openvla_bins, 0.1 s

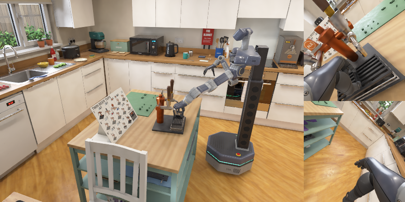R 699 -319 2519, 1 91 42, -95 -12 28, 96, tips 15 -12 123, 21 106 124, 4 106 125, -13 107 122, -28 104 102. L 208 112 1634, 0 91 41, 97 9 -21, 18, tips 16 -24 124, 15 -69 125, 6 -45 63, -10 -43 56, -22 -42 51. Base. Camera 877, 0 -91 -42

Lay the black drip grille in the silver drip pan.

128 128 128 128 128 128 255 128 128 128 128 128 128 128 128 128 128 128 128 128 128 128 128 132 130 128 130 129 7 128 128 128 128 128 128 128 128 128 128 128 128 128 128 128 128 128 128
